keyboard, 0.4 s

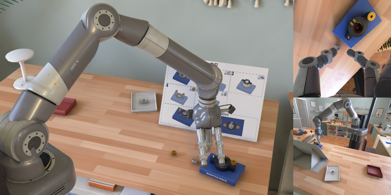R 180 904 1102, 0 100 0, 11 0 -99, 26, tips 0 -26 176, 30 124 157, 0 23 178, -30 124 157. Base. Camera 1013, -2 54 84, 100 3 0

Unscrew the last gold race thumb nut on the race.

> d35 s21 e46
